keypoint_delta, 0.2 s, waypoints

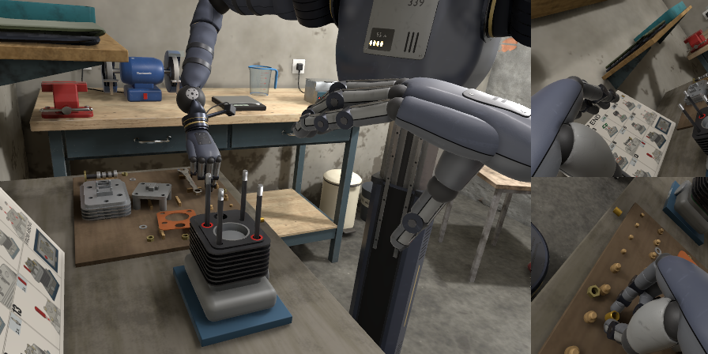R -113 401 941, 0 100 0, 46 0 -89, 0, tips 15 36 124, 16 57 125, 6 44 69, -10 40 61, -21 39 55. L 90 121 320, -51 76 40, 60 65 -47, 96, tips 15 12 123, 21 -106 124, 4 -107 125, -13 -107 121, -28 -103 103. Base. Camera 1286, 3 36 93, 100 -7 0

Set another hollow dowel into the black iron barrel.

R505471485499500500498500500t501509497i501492497m500500497r500501497l500501497 L500500500t500499501i500500500m500501500l500499499 B500500500
